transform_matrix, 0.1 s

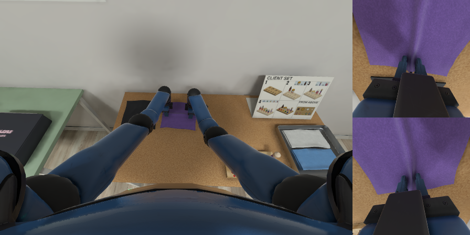R 626 -105 16, 0 0 -100, 100 -9 0, 25. L 644 70 15, 0 0 -100, -100 9 0, 25. Base. Head 0 58. Camera 96 0 827, 53 0 -85, 0 -100 0
right matrix: 0.086 0.996 0.003 0.626 0.996 -0.086 -0.004 -0.105 -0.003 0.003 -1.000 0.016; gripper: 0.025
left matrix: -0.086 -0.996 0.002 0.644 -0.996 0.086 -0.001 0.070 0.001 -0.002 -1.000 0.015; gripper: 0.025
base: 0.000 0.000 0.000
head: 0.000 1.011

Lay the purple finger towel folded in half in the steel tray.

right matrix: 0.086 0.996 0.002 0.627 0.996 -0.086 -0.003 -0.106 -0.003 0.002 -1.000 0.012; gripper: 0.015
left matrix: -0.086 -0.996 0.004 0.643 -0.996 0.086 -0.002 0.071 0.001 -0.004 -1.000 0.010; gripper: 0.015
head: -0.001 1.011
